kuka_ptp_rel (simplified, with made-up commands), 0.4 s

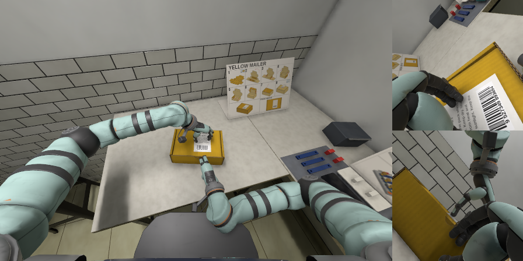R joints 39 32 -92 125 -10 -113 129, 350 -27 903, 66 13 -74, 73 14 67, 23, tips 12 21 104, 18 57 105, 4 56 105. L joints 65 34 -64 95 88 -63 11, 459 -28 937, 3 0 -100, -26 96 -1, 47, tips 13 -11 105, 18 -68 105, 3 -72 106. Torso joints 298. Base. Head 0 46. Camera 108 0 1422, 64 0 -77, 0 -100 0

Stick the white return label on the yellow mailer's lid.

R: GRIP(26.3)
R: SET_middle({middle_x 0.2, middle_y 2.1, middle_z 1.2})
L: PTP_REL {A1 -1.22, A2 1.55, A3 -0.33, A4 4.58, A5 6.57, A6 -1.52, A7 -10.34}
L: GRIP(46.8)
L: SET_middle({middle_x 1.1, middle_y 1.8, middle_z 0.0})
